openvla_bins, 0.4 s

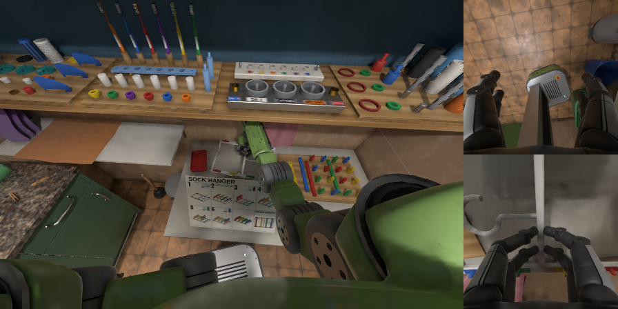R 82 -10 898, -1 61 79, -98 -16 11, 6, tips 18 -10 146, 18 11 145, -18 11 145, -18 -10 145. L -441 544 570, 0 58 82, 23 -79 56, 126, tips 18 74 147, 18 -74 147, -18 -74 147, -18 74 147. Base. Head -12 54. Camera 1652, 0 -58 -81

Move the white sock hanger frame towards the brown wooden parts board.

126 128 127 128 128 128 0 128 128 128 128 128 128 128 128 128 128 128 128 127 128 129 128 128 128 255 128 128 128 128 128 128 128 128 128 128 128 128 126 125 128 128 128
